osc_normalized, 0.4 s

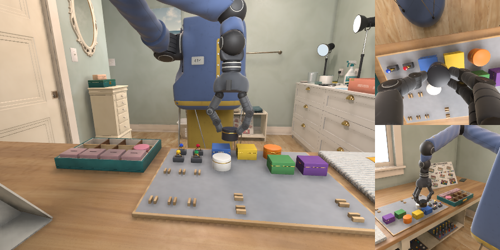R 582 98 877, 6 0 -100, 20 98 1, 46, tips 0 -34 176, 15 34 177, -15 34 178. Base. Camera 1246 64 1059, -95 -16 -26, -15 99 -2

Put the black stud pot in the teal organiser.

[0.028, -0.580, -0.013, -0.009, -0.034, 0.091, 0.59, 0.000, 0.000, 0.000, 0.000, 0.000, 0.000, 0.000, 0.000, 0.000, 0.000, 0.000, 0.000]
